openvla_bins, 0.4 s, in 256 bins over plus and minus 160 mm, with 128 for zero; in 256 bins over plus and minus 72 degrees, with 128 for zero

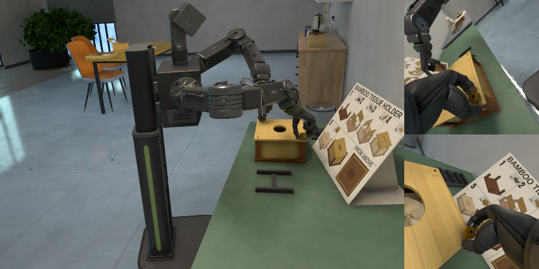R 365 2 1242, 5 93 36, 96 -14 24, 28, tips 12 20 104, 20 60 105, 5 60 105, -8 34 49, -19 34 44. L 250 -74 1452, 6 92 39, -2 -39 92, 28, tips 13 -19 104, 21 -60 105, 5 -59 105, -8 -33 49, -18 -34 44. Base. Camera 592, -6 -93 -37

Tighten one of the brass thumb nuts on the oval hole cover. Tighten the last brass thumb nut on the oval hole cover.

128 128 127 125 81 109 98 128 128 128 128 128 128 128 130 128 128 127 130 129 127 131 127 129 128 125 82 110 99 127 130 128 127 127 128 128 127 128 128 128 131 128 129 131 128 128 128
